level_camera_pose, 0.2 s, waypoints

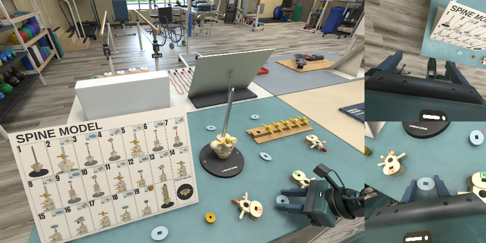R 307 504 261, -53 73 43, 62 -1 79, 45. L -387 145 136, 0 100 0, 95 0 31, 110. Base. Head -18 38. Camera 524, 0 62 79, 100 0 0
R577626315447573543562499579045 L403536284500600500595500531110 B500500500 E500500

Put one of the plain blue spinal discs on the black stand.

R575615319447573543562499579031 B499500500
